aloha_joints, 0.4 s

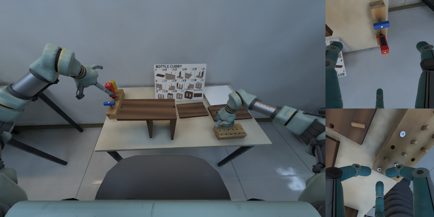R joints 65 56 -82 90 -132 92 2, 494 -374 76, 0 0 -100, -100 -8 0, 31, tips 0 -28 133, 19 11 132, -19 11 132. L joints 71 56 -53 115 -163 116 122, 575 340 341, 60 10 -80, -36 92 -15, 142, tips 0 89 143, 77 -44 143, -76 -44 143. Torso joints 393. Base. Head 0 49. Camera 104 0 685, 66 0 -76, 0 -100 0
[1.233, 0.982, -0.917, 2.003, -2.847, 2.018, 2.133, 1.00, 0.000, 0.089, 0.143, 0.077, -0.044, 0.143, -0.076, -0.044, 0.143, 1.131, 0.973, -1.430, 1.564, -2.300, 1.603, 0.042, 0.22, 0.000, -0.028, 0.133, 0.019, 0.011, 0.132, -0.019, 0.011, 0.132, 0.393, 0.000, 0.000, 0.000, 0.001, 0.851]

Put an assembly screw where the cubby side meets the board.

[1.232, 0.982, -0.917, 2.002, -2.847, 2.018, 2.133, 1.00, 0.000, 0.089, 0.143, 0.077, -0.045, 0.143, -0.076, -0.044, 0.143, 1.131, 0.973, -1.430, 1.564, -2.300, 1.601, 0.038, 0.14, 0.000, -0.018, 0.133, 0.016, 0.009, 0.132, -0.016, 0.009, 0.132, 0.394, 0.000, 0.000, 0.000, 0.002, 0.851]
